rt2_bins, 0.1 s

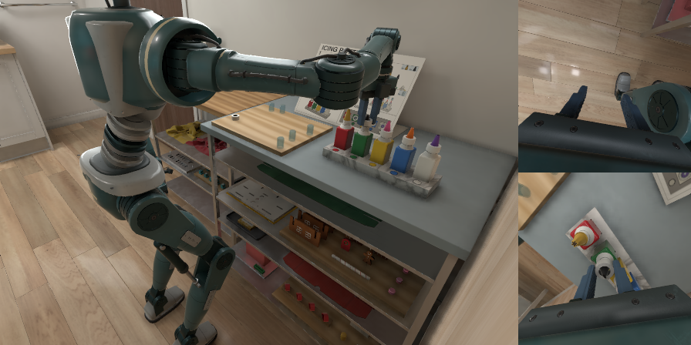R 476 -456 997, -1 0 -100, 91 -43 0, 30. L 144 290 462, -1 0 -100, -1 -100 0, 61. Base. Camera -311 -790 1309, 61 59 -53, 70 -71 1

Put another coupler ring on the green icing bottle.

0 128 128 127 128 128 128 199 128 128 128 128 128 128 113 128 128 128
